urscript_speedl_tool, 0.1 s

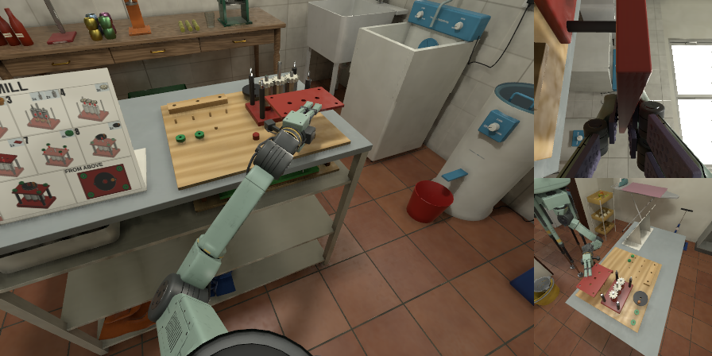R 128 369 646, 47 0 89, 0 -100 0, 8. Base. Head -10 45. Camera 493, 0 70 71, 100 0 0

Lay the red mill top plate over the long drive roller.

speedl(in_tool([0.072, 0.169, 0.055, 0.00, 0.00, 0.00]), a=5)
rq_move(255)
set_base([0.000, 0.000, 0.00])
set_head([0.00, 0.00])
